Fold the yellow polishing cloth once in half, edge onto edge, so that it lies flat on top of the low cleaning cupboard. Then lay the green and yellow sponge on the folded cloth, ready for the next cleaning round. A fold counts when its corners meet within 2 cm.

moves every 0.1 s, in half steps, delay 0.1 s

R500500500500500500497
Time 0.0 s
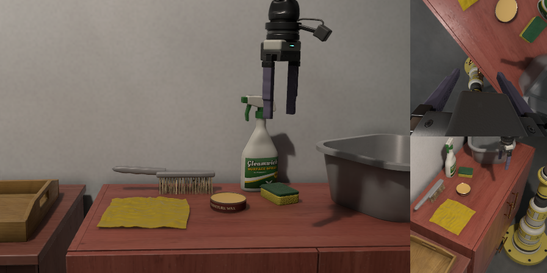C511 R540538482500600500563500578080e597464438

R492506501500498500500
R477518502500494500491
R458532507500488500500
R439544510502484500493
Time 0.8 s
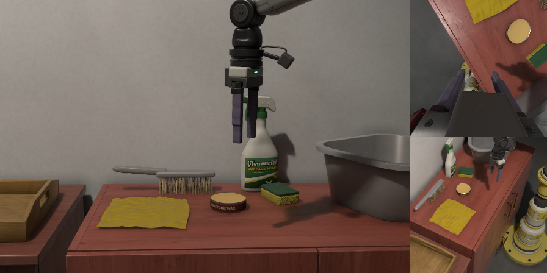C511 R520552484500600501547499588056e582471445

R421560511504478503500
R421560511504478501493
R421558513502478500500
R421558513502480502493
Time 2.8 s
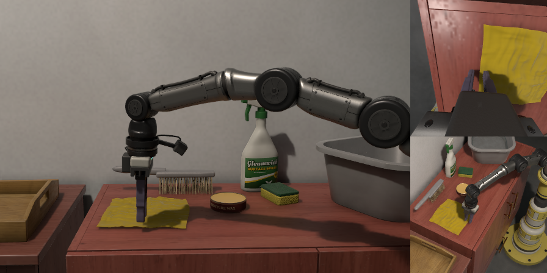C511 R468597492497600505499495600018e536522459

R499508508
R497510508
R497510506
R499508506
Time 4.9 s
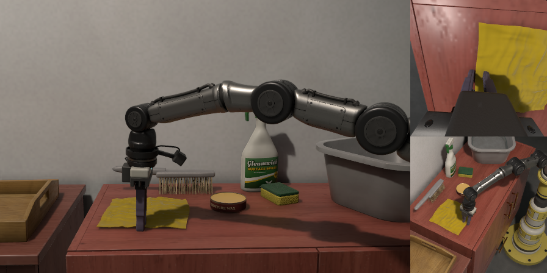C511 R467603495497600505499495600018e535528461

R499504516500500500496
R502504514500500500496
R501502506500500500497
R501488504502500502497
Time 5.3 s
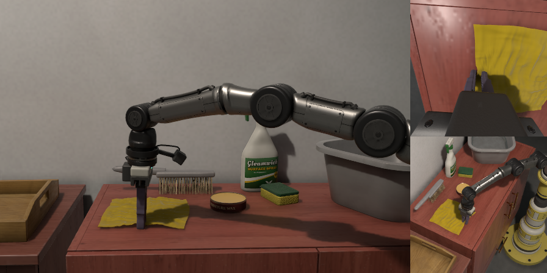C511 R467603497497600505499495600011e534530462

R501472506503500505500
R499464508503500507497
R499468506503500507500
R499480504
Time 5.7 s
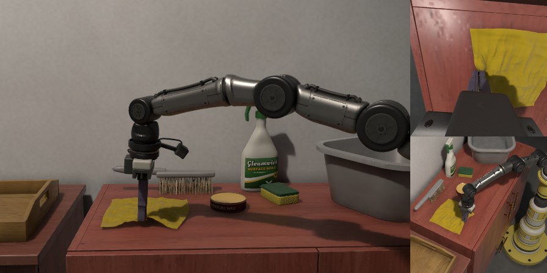C511 R467598498494600507499493600002e536525462

hold
hold
R498500500500500500506
hold
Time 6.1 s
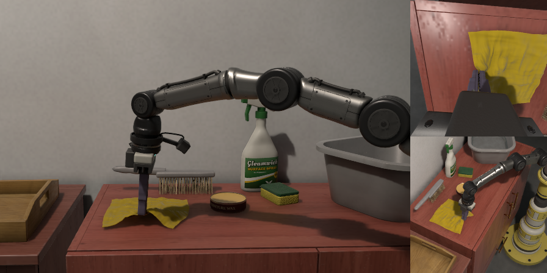C511 R467596499492599507499492600002e537522462

hold
hold
R502498514497500506500
R502496535494500513500
R502490557492500521500
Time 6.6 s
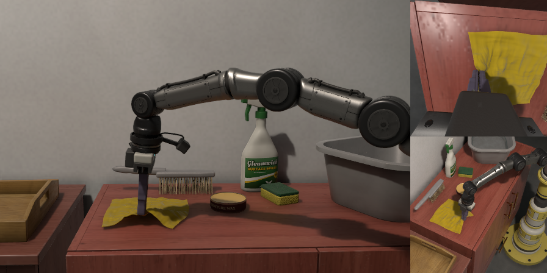C511 R467596500490599507499493600002e538522463

R501486573492498525500
R501482585493498527500
R500484591495500528500
R498492593497500528500
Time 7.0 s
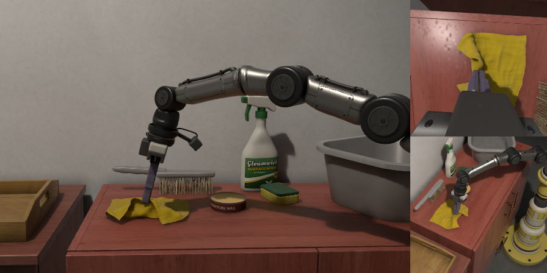C511 R468593515473596501499499600002e544522473

R499506589499500526500
R498522571501500520500
R497534550501500516500
R498538532500500510500
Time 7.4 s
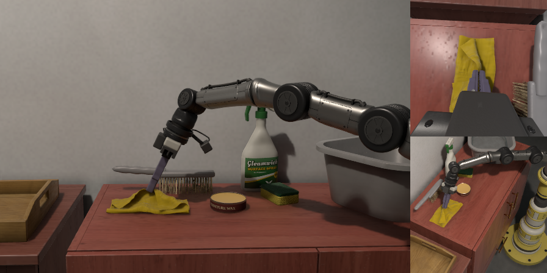C511 R468594533456590499499500600002e549532485

R501530520501500506500
R500516510
hold
hold
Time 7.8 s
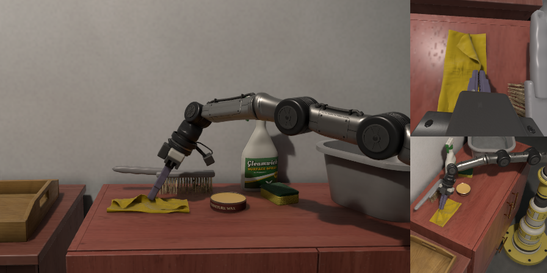C511 R468600539450587500499500600002e550539488

hold
R500500498500500500516
hold
hold
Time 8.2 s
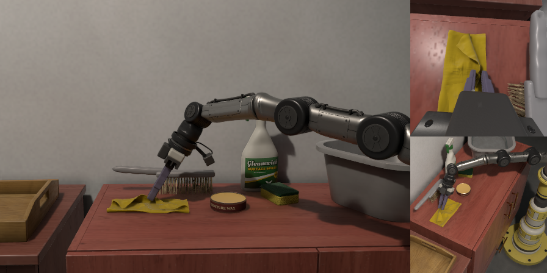C511 R468600539451587500499500600018e550538488

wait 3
R498500500505494497500
R496498499509488493506
R492496497516484493500
R492496497520478489505
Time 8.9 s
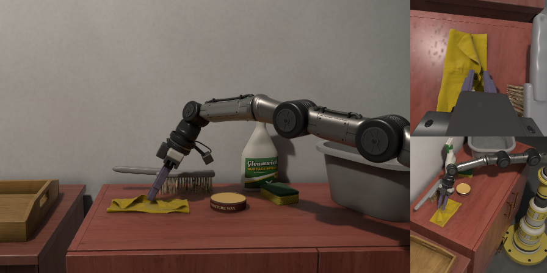C511 R467600538453588501494496600024e549541487

R490494496524474488500
R491498494524474488504
R489494496526474490500
R487498496526474490503
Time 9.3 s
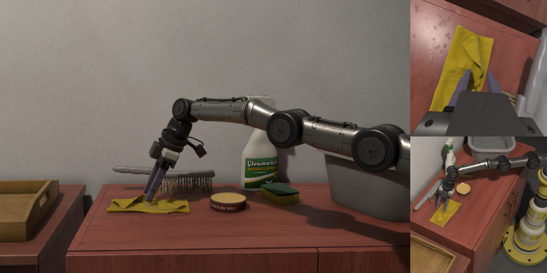C511 R465599537459591508476481595033e546545484

R483496495526474492500
R483500495528476493503
R483498495527476495500
R483500495523478496500e493468481
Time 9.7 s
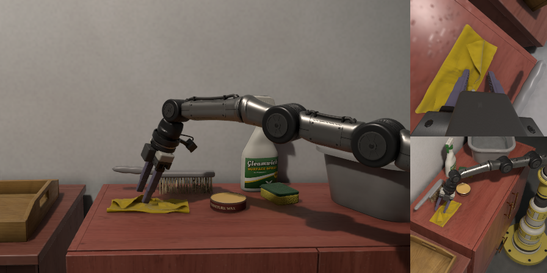C511 R462598536463591519456465583039e543540480

R487502496519482497500
R492500499513488496500
hold
R498500500
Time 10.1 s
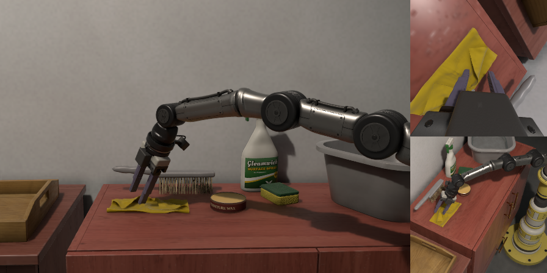C511 R459598536462589527444455570039e541535476

hold
hold
R490500508506502501500
R483502515510502502500
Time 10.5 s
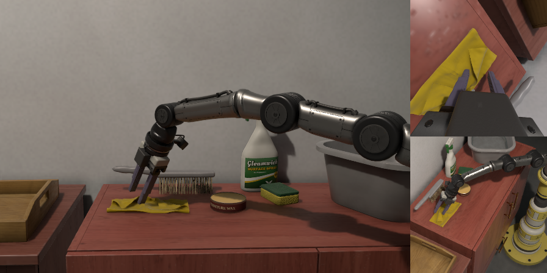C511 R459598536463589527444455570039e541535476

R477500518513500506500
R468496523514500513497
R462496522513498517500
R460496519513496519500
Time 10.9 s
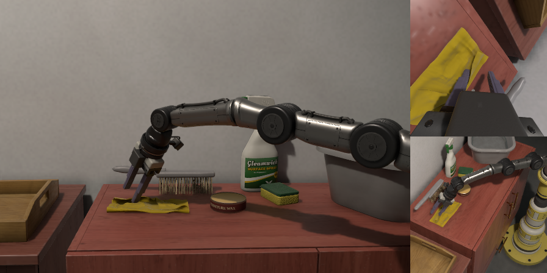C511 R453598540459584535447446566036e539542476

R465492516511496516500
R474498512508496512500
R484498507505498507500
Re502498500
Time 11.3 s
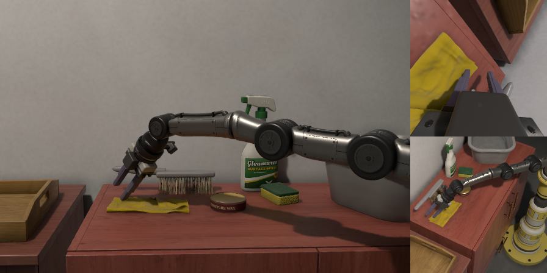C511 R446597543448576540452435559036e539550476

Re502488500
Re502488500
Re502488500
Re502488500
hold
R502498498496504501500e502480500
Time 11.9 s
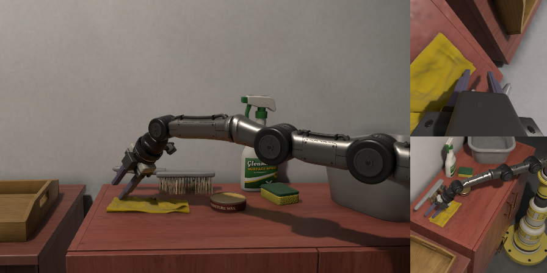C511 R446597543447575541453434559036e539551476

R507494495489510504497e502458500
R511488494485518505500
R514486492481522507500
R514486490478524508500
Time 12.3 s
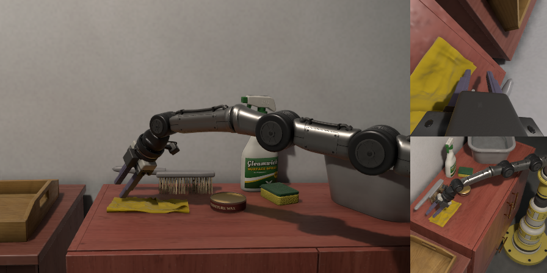C511 R447595542449576539461438568033e539544476

R518486491476526508497
R518488491476528508500
R518490491477528506500
R518494491479528504500
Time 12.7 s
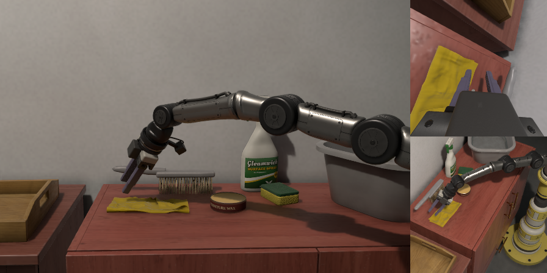C511 R451593540451580536480450584030e541536476

R518496491481530505497
R520498491479530502500
R520500491479530502500
R520498491481530503500
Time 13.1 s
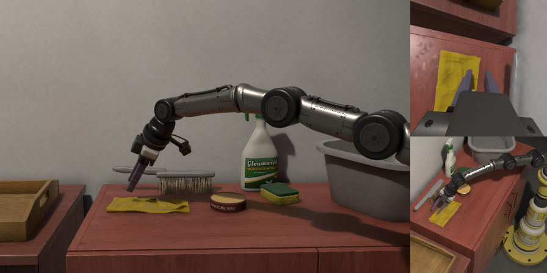C511 R455592538457584533502464593027e541532476

R518498491481530503497
R518502491479530502500
R520502491479532504500
R520502491481532505500
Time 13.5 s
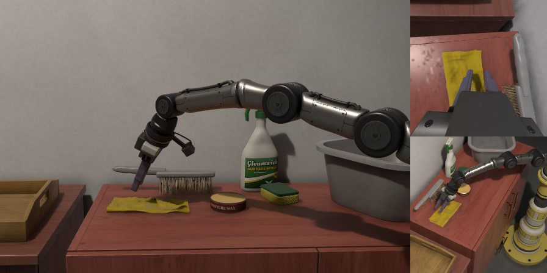C511 R459592537462588530525479594024e542530476

R518502491481530503500
R518504491482530501500
R518502491486532502497
R517504493488534500500
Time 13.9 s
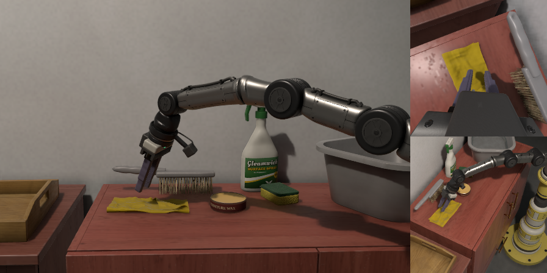C511 R463592535467591526548492588024e543528476

R516506493490534496500
R516506493490534496500
R516506493492536497500
R517508493492536497500
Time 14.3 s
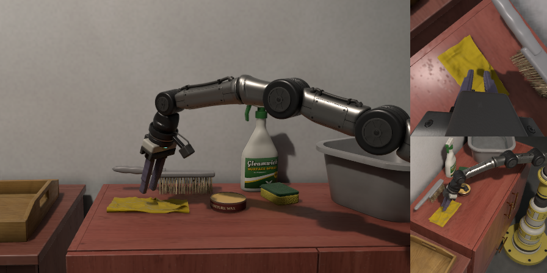C511 R467593533475593527569498572021e542528475

R517510493490536496500
R516508493490534496500
R516508491490534496500
R516506493492534497500
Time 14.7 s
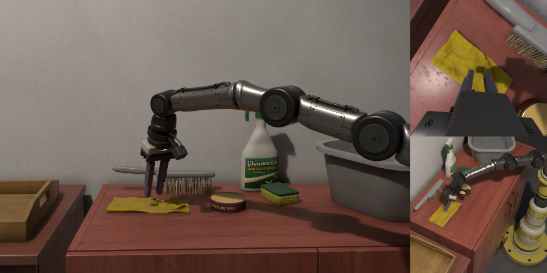C511 R470595531485595526586500551021e540532474

R514508492492530497500
R509506493494522497500
R507506495496516499500e493544503
R504504499498508500500e498526502
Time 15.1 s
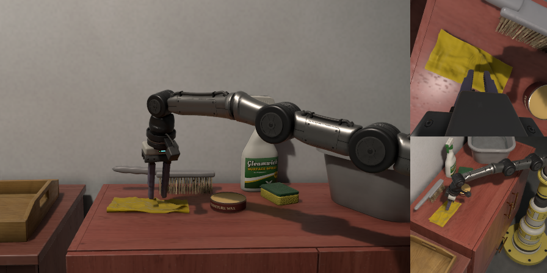C511 R473597530492597523594500533021e539540475

Re500510502
hold
R500500498
hold
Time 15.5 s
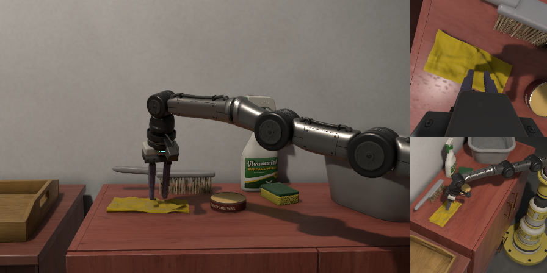C511 R473597530493597523595500531021e538543475

R500500500500500500497
R502504500e502480498
R504508501
R504508501
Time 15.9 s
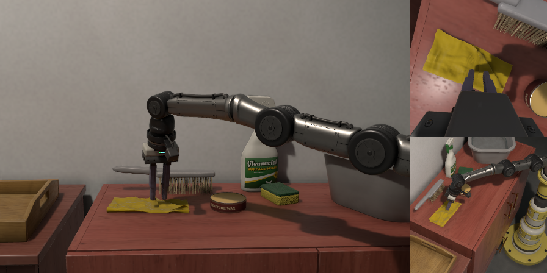C511 R474598530493597523595500531018e539541475

R506510499
R506510499
R506508499
R504510499
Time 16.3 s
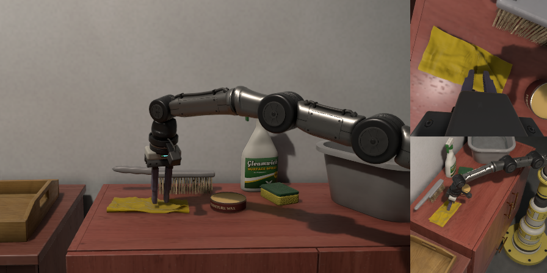C511 R475600529493597523595500531018e540535474

R502510500
R500512500
R500510500
R500512500
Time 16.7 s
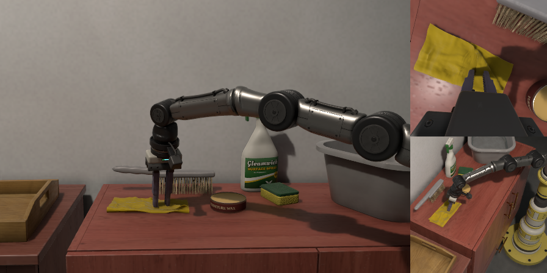C511 R475602529493597523595500531018e540534474

R500512500
R500500500
hold
hold
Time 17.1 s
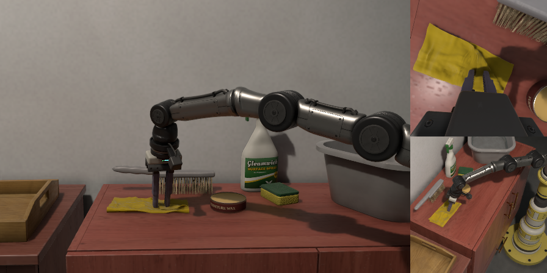C511 R475602529493597523595500531018e540534474

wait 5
R502502500500500500496
R508502503
R515502505500500500496
hold
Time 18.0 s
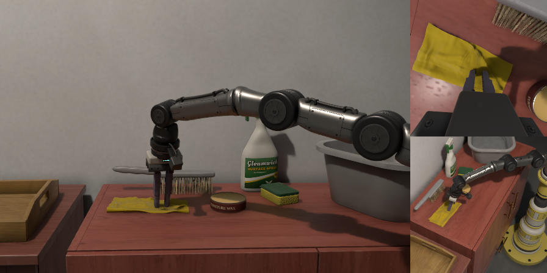C511 R476602530493597523595500531014e540533474

R506500503500500500497
R503488505502500502500
R503476505502500502497
R503470507503500505500
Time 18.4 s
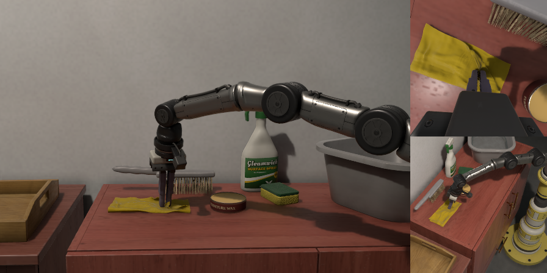C511 R478602530492597523595500531005e542529475

R503476507
R504484503
hold
R500498500500500500506
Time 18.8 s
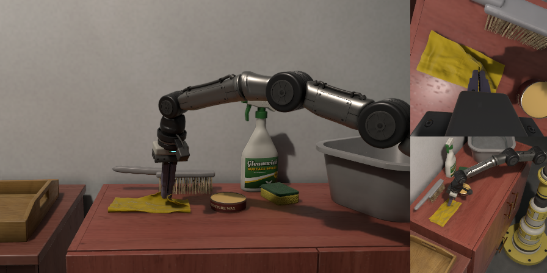C511 R479596531490596525595502531002e543524474

hold
hold
hold
R500500502500494500500
R501500504500486498500
